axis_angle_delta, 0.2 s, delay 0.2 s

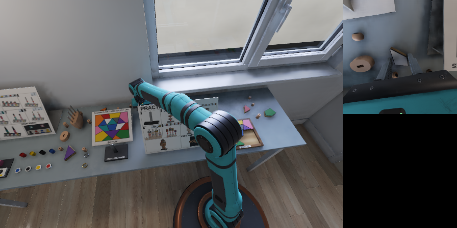R 790 174 26, 0 0 -100, 22 98 0, 43. Camera 140 298 898, 51 -26 -82, -45 -89 1

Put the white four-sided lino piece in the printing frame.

position: -0.1 0.1 0.8; gripper: 3.4
